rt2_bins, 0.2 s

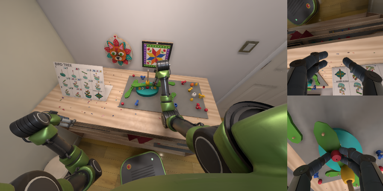R 656 -273 113, 7 18 -98, -82 57 5, 17, tips 0 -17 145, 12 17 147, -12 17 147. L 447 362 154, 27 -22 -94, 64 77 0, 34, tips 0 26 146, 12 -25 146, -12 -25 146. Base. Camera 105 -19 718, 58 -16 -80, -26 -97 0

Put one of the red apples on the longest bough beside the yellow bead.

0 128 129 129 128 128 128 250 128 125 129 128 129 129 128 131 129 128 128 128 128 128 128 185 128 128 128 128 128 128 128 128 128 128 128 128
